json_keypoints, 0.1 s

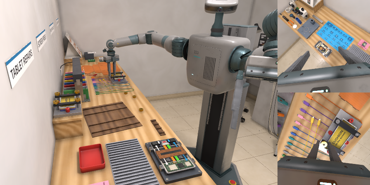R 268 -828 819, 0 0 -100, -100 -8 0, 37. L 576 538 1103, 41 25 -88, 52 -85 0, 128. Base. Camera 1042 697 1361, -53 -76 -39, -82 57 1
{"right": {"points": [267.9, -828.6, 939.0, 296.1, -825.9, 819.0, 239.6, -830.5, 819.0]}, "left": {"points": [527.5, 507.8, 1208.8, 614.9, 474.9, 1103.2, 537.7, 601.2, 1103.6]}, "base": [0.0, 0.0, 0.000]}

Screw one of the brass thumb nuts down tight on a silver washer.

{"right": {"points": [268.4, -828.6, 938.7, 290.7, -811.4, 818.6, 245.3, -845.2, 818.7]}, "left": {"points": [527.5, 507.9, 1209.0, 615.0, 474.9, 1103.4, 537.8, 601.2, 1103.8]}, "base": [-0.1, -0.1, 0.000]}
